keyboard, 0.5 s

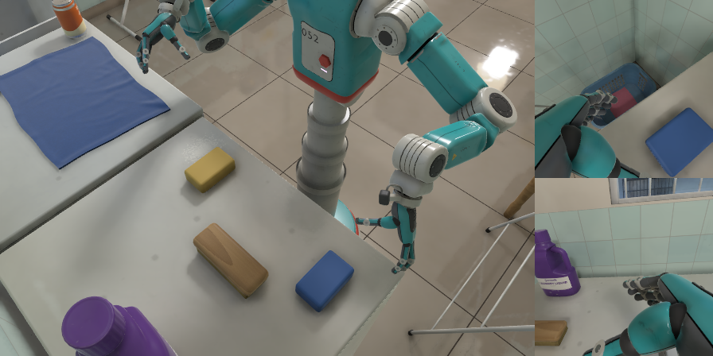R -195 466 606, 34 54 -77, -90 -4 -43, 63, tips 10 -8 81, 14 69 82, 3 70 83, -8 70 80, -19 69 68. L 163 606 300, -65 76 -9, -58 -42 70, 63, tips 10 17 76, 14 -80 75, 3 -83 74, -8 -82 73, -19 -78 60. Camera 729, -2 81 59, 100 2 0

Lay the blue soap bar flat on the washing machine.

R> a1 L> a52 f46 s4 k9 q3 l26 thumb 0 2 0 index 0 -1 0 middle 0 1 1
